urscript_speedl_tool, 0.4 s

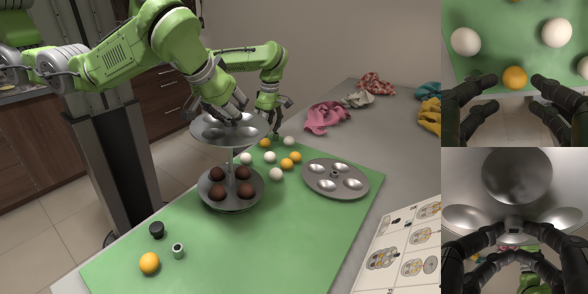R 19 238 510, 39 79 48, -78 0 63, 16, tips 18 -16 146, 18 16 146, -18 6 142, -18 -5 142. L 152 415 745, 0 100 0, -76 0 -65, 37, tips 19 26 146, 18 -27 146, -18 -26 146, -18 26 146. Base. Camera 503, -2 55 84, 100 3 0

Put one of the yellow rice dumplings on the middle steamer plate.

speedl(in_tool([0.030, -0.001, 0.040, 0.00, 0.00, 0.00]), a=5) # right
rq_move(253) # right
set_thumb([0.000, 0.000, 0.000]) # right
set_index([0.000, 0.000, 0.000]) # right
set_middle([0.000, 0.000, 0.000]) # right
set_ring([0.000, 0.000, 0.000]) # right
speedl(in_tool([0.000, 0.000, 0.000, 0.00, 0.00, 0.00]), a=5) # left
rq_move(180) # left
set_thumb([0.000, 0.000, 0.000]) # left
set_index([0.000, 0.000, 0.000]) # left
set_middle([0.000, 0.000, 0.000]) # left
set_ring([0.000, 0.000, 0.000]) # left
set_base([0.000, 0.000, 0.000])
